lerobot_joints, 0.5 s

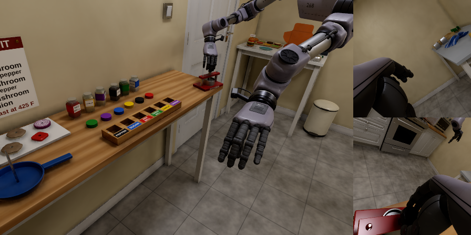R joints -22 60 116 83 -58 -55, 334 -381 981, -1 -2 -100, 38 92 -2, 33, tips 15 23 125, 23 70 126, 5 70 126, -13 70 121, -33 71 109. L joints 71 8 2 115 23 -106, 807 376 1061, 40 28 -88, -76 -44 -48, 96, tips 15 12 123, 26 -105 124, 5 -106 125, -16 -106 122, -40 -102 103. Torso joints 695. Base. Camera 1117 652 1383, -42 -75 -51, -89 45 8
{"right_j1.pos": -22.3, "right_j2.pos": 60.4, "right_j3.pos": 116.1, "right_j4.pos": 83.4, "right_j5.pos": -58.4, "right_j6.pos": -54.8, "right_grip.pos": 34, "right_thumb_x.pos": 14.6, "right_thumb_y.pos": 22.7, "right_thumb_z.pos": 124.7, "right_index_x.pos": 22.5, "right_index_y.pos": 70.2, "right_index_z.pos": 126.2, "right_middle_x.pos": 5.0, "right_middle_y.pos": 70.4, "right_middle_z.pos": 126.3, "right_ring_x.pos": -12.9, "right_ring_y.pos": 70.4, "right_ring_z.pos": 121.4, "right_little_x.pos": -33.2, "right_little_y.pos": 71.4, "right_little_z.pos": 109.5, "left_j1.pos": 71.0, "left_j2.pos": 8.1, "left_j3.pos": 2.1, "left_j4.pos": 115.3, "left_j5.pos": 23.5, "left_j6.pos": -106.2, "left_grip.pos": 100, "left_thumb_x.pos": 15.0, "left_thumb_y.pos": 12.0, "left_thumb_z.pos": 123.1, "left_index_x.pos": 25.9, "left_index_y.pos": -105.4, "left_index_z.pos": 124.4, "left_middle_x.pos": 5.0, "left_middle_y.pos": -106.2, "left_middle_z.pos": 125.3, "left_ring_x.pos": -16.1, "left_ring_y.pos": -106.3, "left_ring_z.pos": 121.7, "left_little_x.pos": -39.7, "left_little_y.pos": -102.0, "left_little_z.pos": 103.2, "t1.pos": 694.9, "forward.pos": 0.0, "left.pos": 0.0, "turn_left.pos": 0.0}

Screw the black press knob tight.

{"right_j1.pos": -36.3, "right_j2.pos": 50.2, "right_j3.pos": 126.3, "right_j4.pos": 28.4, "right_j5.pos": -44.7, "right_j6.pos": 17.7, "right_grip.pos": 17, "right_thumb_x.pos": 16.5, "right_thumb_y.pos": 40.3, "right_thumb_z.pos": 119.9, "right_index_x.pos": 21.5, "right_index_y.pos": 60.0, "right_index_z.pos": 123.0, "right_middle_x.pos": 5.0, "right_middle_y.pos": 64.8, "right_middle_z.pos": 123.3, "right_ring_x.pos": -12.2, "right_ring_y.pos": 64.1, "right_ring_z.pos": 121.4, "right_little_x.pos": -31.5, "right_little_y.pos": 63.9, "right_little_z.pos": 109.5, "left_j1.pos": 70.9, "left_j2.pos": 8.1, "left_j3.pos": 2.3, "left_j4.pos": 115.4, "left_j5.pos": 23.5, "left_j6.pos": -106.3, "left_grip.pos": 100, "left_thumb_x.pos": 15.0, "left_thumb_y.pos": 12.0, "left_thumb_z.pos": 123.1, "left_index_x.pos": 25.9, "left_index_y.pos": -105.4, "left_index_z.pos": 124.4, "left_middle_x.pos": 5.0, "left_middle_y.pos": -106.2, "left_middle_z.pos": 125.3, "left_ring_x.pos": -16.1, "left_ring_y.pos": -106.3, "left_ring_z.pos": 121.7, "left_little_x.pos": -39.7, "left_little_y.pos": -102.0, "left_little_z.pos": 103.2, "t1.pos": 694.7, "forward.pos": 0.2, "left.pos": 0.0, "turn_left.pos": 0.0}
